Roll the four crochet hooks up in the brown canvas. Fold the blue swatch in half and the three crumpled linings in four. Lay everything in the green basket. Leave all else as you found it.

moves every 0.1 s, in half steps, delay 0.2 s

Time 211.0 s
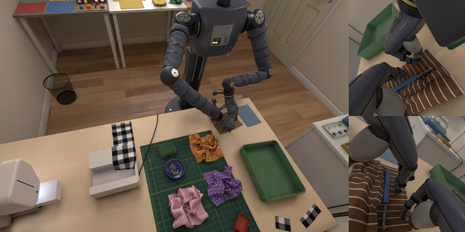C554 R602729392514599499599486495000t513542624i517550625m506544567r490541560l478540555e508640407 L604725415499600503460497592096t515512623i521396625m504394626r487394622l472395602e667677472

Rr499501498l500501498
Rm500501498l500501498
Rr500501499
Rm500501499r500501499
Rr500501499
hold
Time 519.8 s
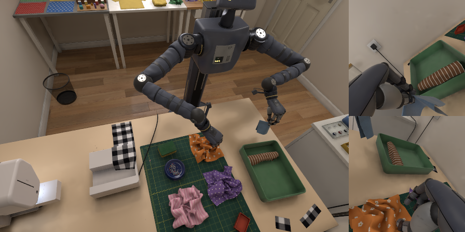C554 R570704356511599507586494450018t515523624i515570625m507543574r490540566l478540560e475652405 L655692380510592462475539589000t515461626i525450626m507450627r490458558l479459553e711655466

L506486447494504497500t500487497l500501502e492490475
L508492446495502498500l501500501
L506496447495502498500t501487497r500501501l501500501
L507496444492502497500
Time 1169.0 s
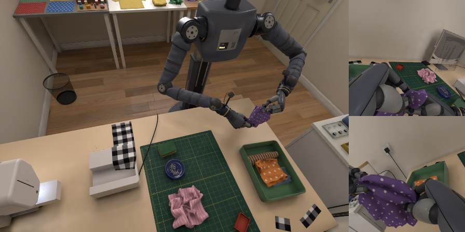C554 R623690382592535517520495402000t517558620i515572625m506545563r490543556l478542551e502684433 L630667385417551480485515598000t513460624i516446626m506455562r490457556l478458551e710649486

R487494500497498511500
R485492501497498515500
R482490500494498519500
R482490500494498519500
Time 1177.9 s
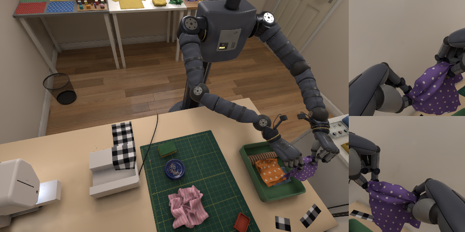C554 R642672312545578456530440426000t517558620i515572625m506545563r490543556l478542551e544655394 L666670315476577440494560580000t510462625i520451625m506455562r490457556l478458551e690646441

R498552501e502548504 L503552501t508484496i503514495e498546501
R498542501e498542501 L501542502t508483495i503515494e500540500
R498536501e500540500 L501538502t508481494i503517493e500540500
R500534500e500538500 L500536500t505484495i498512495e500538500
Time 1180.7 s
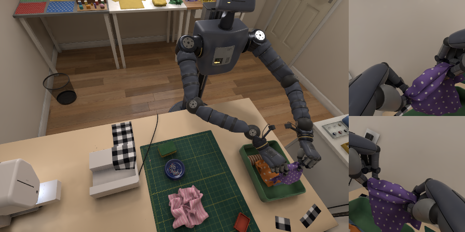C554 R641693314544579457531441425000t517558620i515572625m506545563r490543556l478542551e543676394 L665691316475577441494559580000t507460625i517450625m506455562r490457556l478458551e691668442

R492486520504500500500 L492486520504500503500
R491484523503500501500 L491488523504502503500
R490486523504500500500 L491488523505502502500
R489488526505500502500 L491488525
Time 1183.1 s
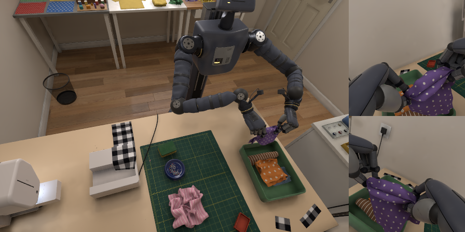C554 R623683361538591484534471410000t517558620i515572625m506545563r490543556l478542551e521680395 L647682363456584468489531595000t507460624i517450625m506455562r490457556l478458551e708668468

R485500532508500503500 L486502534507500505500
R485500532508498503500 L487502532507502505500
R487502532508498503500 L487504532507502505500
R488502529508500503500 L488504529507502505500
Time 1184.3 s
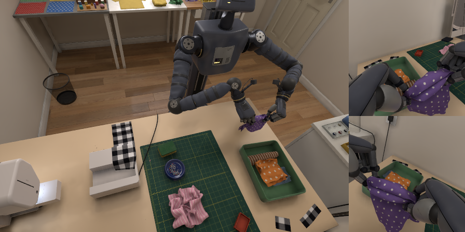C554 R615685380534594498535486407000t517558621i515572625m506545563r490543556l478542551e518681396 L639684381447582481488515598000t507460624i517450625m506455562r490457556l478458551e711667476

hold
hold
hold
hold
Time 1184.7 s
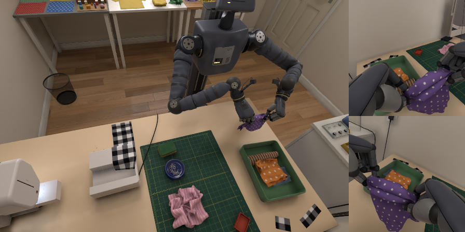C554 R615685380534594499535487407000t517558621i515572625m506545563r490543556l478542551e519681396 L639684381446582481489515598000t507460624i517450625m506455562r490457556l478458551e711667476

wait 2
Lt509489497i502510496m500500501
Lt509503501i500495501m500501504r500502502l500500501
Lt508522501i498475502m500500507r500502506l500501503
Lt508531500i498466500m500501509r500502509l501502505
Lt503528499i498470499m500501505l500501504
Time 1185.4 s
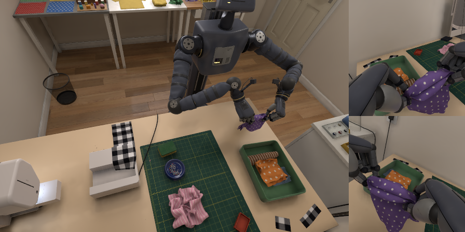C554 R615685380533594499535487407000t517558621i515572625m506545563r490543556l478542551e519681396 L639684381446582481489515598000t512465625i517444626m506456566r490459558l478459552e711667476

Lt501515498m500500502
Lt500505499i500495499m500500503r500500502l500500502
hold
Ll500500502
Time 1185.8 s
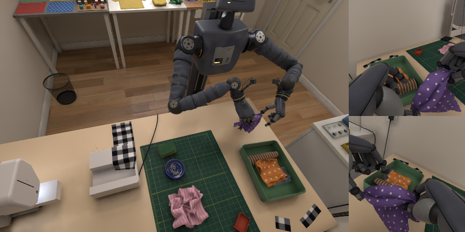C554 R615685380534594499535487407000t517558621i515572625m506545563r490543556l478542551e519681396 L639684381446582481489515598041t515491624i515414625m506456572r490460565l478460557e711667476

hold
Ll500500501
Ll501501501
Ll501501501
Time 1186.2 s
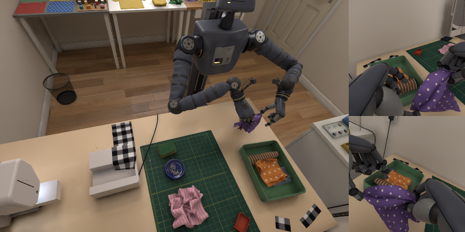C554 R615685380534594499535487407000t517558621i515572625m506545563r490543556l478542551e519681396 L639684381446582482489515598041t515492624i515415625m506456574r490460566l478460558e711667476

hold
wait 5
L498496501
L496492502
L495488503499500503500
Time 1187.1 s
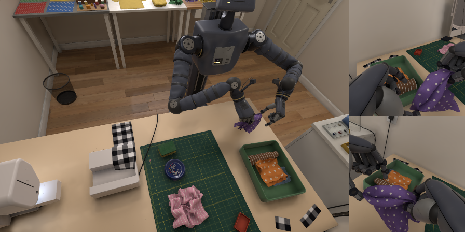C554 R615685380534594499535487407000t517558621i515572625m506545563r490543556l478542551e519681396 L639684381446582482489515598041t515492624i515415625m506456574r490460566l479461559e711667476

L494488501
L489488501500502504500
L485488501498502505500
L481494499498500505500
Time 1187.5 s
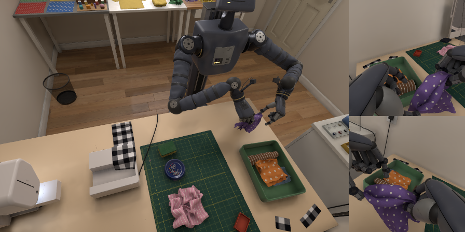C554 R615685380534594499535487407000t517558621i515572625m506545563r490543556l478542551e519681396 L638682382445582481488515598041t515492624i515415625m506456574r490460566l479461559e711666476

L478500498500498504500
L478502496500500504500
L478504496500500504500
L479504495
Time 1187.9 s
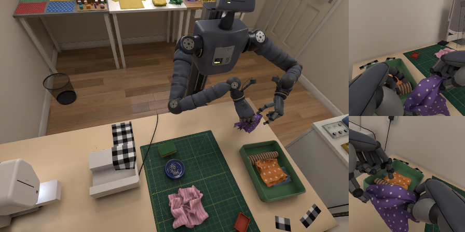C554 R615685380534594499535487407000t517558621i515572625m506545563r490543556l478542551e519681396 L634681381442579481488515598041t515492624i515415625m506456574r490460566l479461559e710668473

L480504497499500503500
L484506495
L485506497499500503500
L490504498
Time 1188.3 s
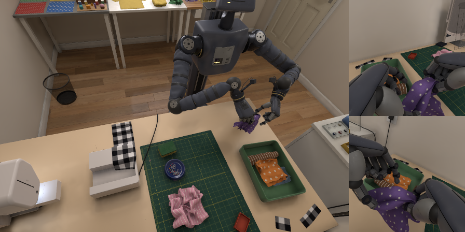C554 R615685380534594499535487407000t517558621i515572625m506545563r490543556l478542551e519681396 L629681380440578481488515598041t515492624i515415625m506456574r490460566l479461559e708671471

L496502500
hold
hold
hold
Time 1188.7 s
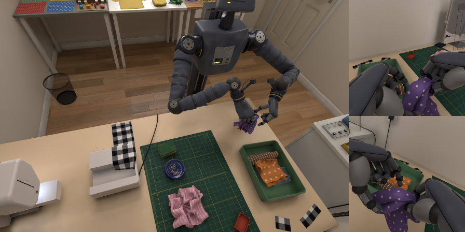C554 R615685380534594499535487407000t517558621i515572625m506545563r490543556l478542551e519681396 L627682380439577481487515598041t515492624i515415625m506456574r490460566l479461559e707672470

hold
L498500501499500503500
L498502501499500507500
L498506501498500510500
L497508504498502513500
L498510505498502517500
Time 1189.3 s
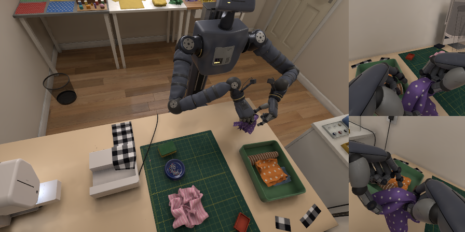C554 R615685380534594499535487407000t517558621i515572625m506545563r490543556l478542551e519681396 L627683380436574480487515598041t515492624i515415625m506456574r490460566l479461559e707673472

L497510504497502520500
L496510505499504519500
L497510504499504516500
L499506503498502513500
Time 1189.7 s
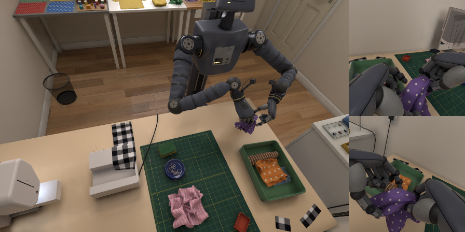C554 R615685380534594499535487407000t517558621i515572625m506545563r490543556l478542551e519681396 L626685381427565481487515598041t515492624i515415625m506456574r490460566l479461559e708675476

L499504503497500508500
hold
hold
hold
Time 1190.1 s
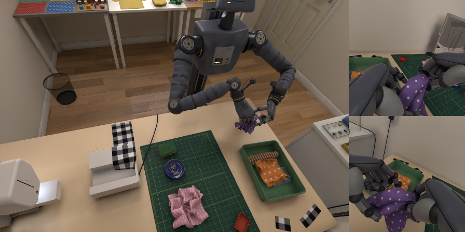C554 R615685380534594499535487407000t517558621i515572625m506545563r490543556l478542551e519681396 L626685382422560480487515598041t515492624i515415625m506456574r490460566l479461559e708676478

hold
Lt500495500i500506500
hold
Lt500495500
Lt500496500i500505500
Lt500496500i500505500
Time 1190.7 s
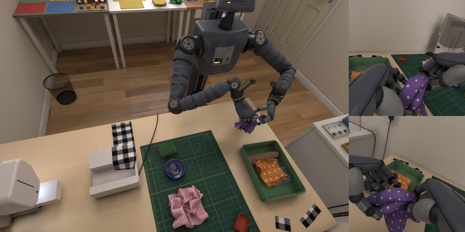C554 R615685380534594499535487407000t517558621i515572625m506545563r490543556l478542551e519681396 L626685382422560480487515598034t515487624i515420625m506456574r490460566l479461559e708676478

Li500505500
Lt500496500i500504500
Lt500496500i500504500
Lt500496500i500504500
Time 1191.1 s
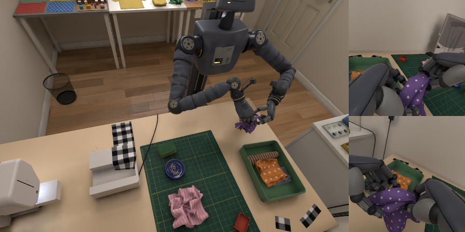C554 R615685380534594499535487407000t517558621i515572625m506545563r490543556l478542551e519681396 L626685382422560480487515598028t515484624i515425625m506456574r490460566l479461559e708676478

Lt500496500i500504500
Lt500496500i500504500
Lt500496500i500504500
Lt500496500i500504500
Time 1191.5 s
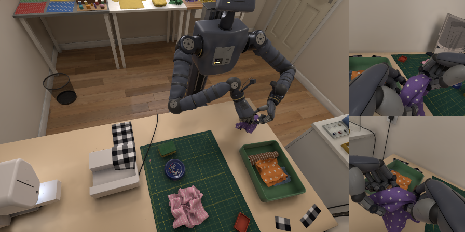C554 R615685380534594499535487407000t517558621i515572625m506545563r490543556l478542551e519681396 L626685382422560480487515598021t515479624i515430625m506456574r490460566l479461559e708676478

Lt500496500i500504500
Lt500496500i500504500
Lt500496500i500505500
Lt500496500i500505500
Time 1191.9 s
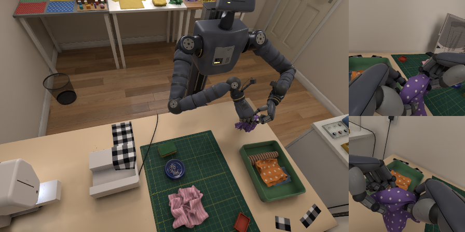C554 R615685380534594499535487407000t517558621i515572625m506545563r490543556l478542551e519681396 L626685382422560480487515598014t515475624i515434625m506456574r490460566l479461559e708676478

Lt499496500i500505500
Lt499496500i500505500
Lt500496500i501506500
Lt500495500i501506500
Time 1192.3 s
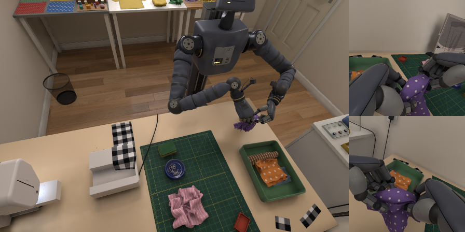C554 R615685380534594499535487407000t517558621i515572625m506545563r490543556l478542551e519681396 L626685382422560480487515598008t515470624i515439626m506456574r490460566l479461559e708676478

Lt500495500i501507500
Lt500495500i501507499
Lt500494500i501508499
Lt500494500i501508498
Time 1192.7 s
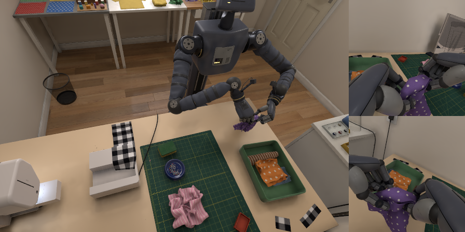C554 R615685380533594499535487407000t517558621i515572625m506545563r490543556l478542551e519681396 L626685382422560480487515598001t515466625i516444627m506456574r490460566l479461559e708676478

Lt500492499i500503499
Lt500491499
Lt500491498i501508498
Lt501485495i503517495m500500497r500500498l500500498
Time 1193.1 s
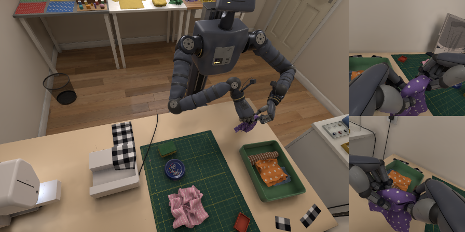C554 R615685380533594499535487407000t517558621i515572625m506545563r490543556l478542551e519681396 L626685382422560480487515598000t515463626i516444627m506456574r490460566l479461559e708676478

Lt502478491i504525490r500500497
Lt503476490i505526489m500500497l501500497
Lt502476490m500500497r500500497
Lm500500497r500500497l501499498
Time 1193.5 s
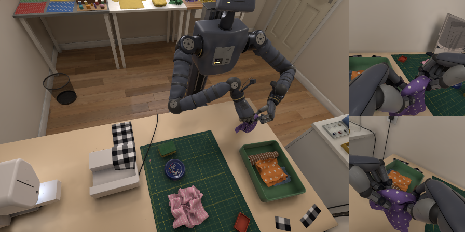C554 R615685380533594499535487407000t517558621i515572625m506545563r490543556l478542551e519681396 L626685382422560480487515598000t516462625i517446627m506456571r491460564l479461557e708676478

Lm500500497l500500498
Lm500500497r499500497l500500498
Lm500500497l500500498
Lm500500497r500500497l500499498
Lm500500497r500499497l500499498
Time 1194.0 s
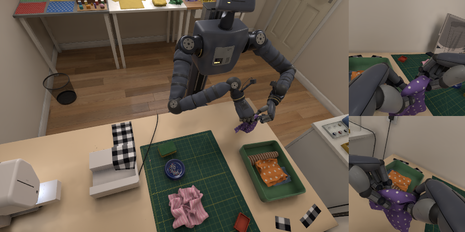C554 R615685380533594499535487407000t517557621i515572625m506545563r490543556l478542551e519681396 L626685382422560480487515598000t515463625i516446626m506456567r490460560l479461554e708676478

Lm500500497l500499498
Lm500499498
Lr500499499l500499499
hold
Lr500498499
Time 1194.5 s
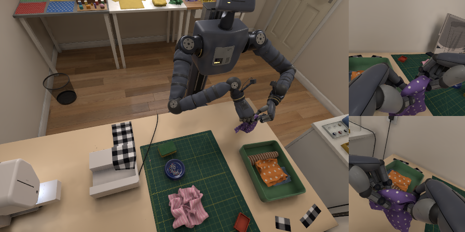C554 R615685380533594499535487407000t517557621i515572625m506545563r490543556l478542551e519681396 L626685382422560480487515598000t515463625i516446626m506455563r490457556l478458551e708676478

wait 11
Rt500506497i502486496m500500501r500500501
Rt499487504i501496499m500498503r500498504l500499501
Rt498466505i500507500m500499508r500497508l501498505
Rt498456503i499513500m500499509r500498505l501498508
Rt499464500i499515501m500499507r500499503
Rt500479498i500508500m500500505r500500502
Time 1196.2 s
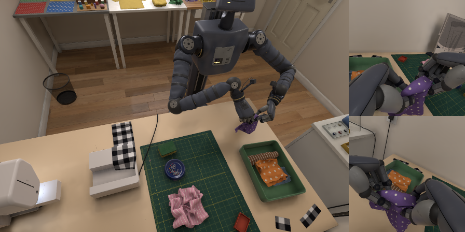C554 R615685380534594499535487407015t515530626i515577625m506544570r490540562l479540556e519681396 L626685382423560480487515598000t515463625i516446626m506455563r490457556l478458551e708676478

Rt500491499i500502500
Rt500497500r500500502
Rr500500502
Rr500500502
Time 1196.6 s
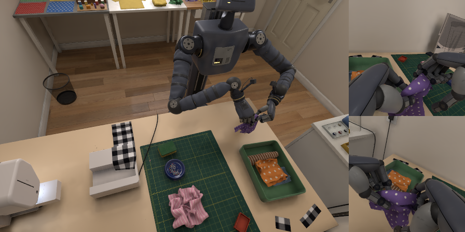C554 R615685380534594499535487407040t515509624i515584625m506543575r490540564l479539559e519681396 L626685382423560480487515598000t515463625i516446626m506455563r490457556l478458551e708676478

hold
hold
hold
hold
